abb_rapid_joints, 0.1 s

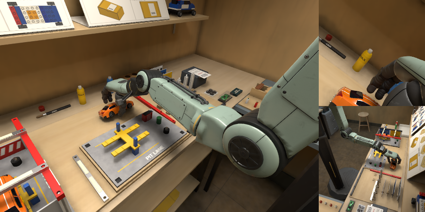R joints 55 6 83 12 -37 -15, 467 -461 851, 20 -20 -96, 67 -68 28, 69, tips 19 12 149, 31 100 150, 8 99 150, -13 48 79. Torso joints 763. Base. Camera 326 148 1292, -6 -82 -57, -100 2 8
MoveAbsJ [54.6,6.3,83.2,12.3,-37.2,-15.4], vmax, fine, tool0;
g_MoveTo 68.8;
Set_thumb [19.3,11.5,148.7];
Set_index [31.0,99.8,150.5];
Set_middle [8.3,99.2,150.2];
Set_ring [-13.4,48.0,79.4];
Set_torso [762.6];
Set_base [0.0,0.0,0.0];

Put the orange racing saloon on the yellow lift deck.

MoveAbsJ [54.6,6.9,82.7,11.6,-38.5,-14.9], vmax, fine, tool0;
g_MoveTo 73.1;
Set_thumb [19.5,9.5,148.7];
Set_index [31.0,101.6,150.4];
Set_middle [8.2,100.8,150.2];
Set_ring [-13.3,48.0,79.5];
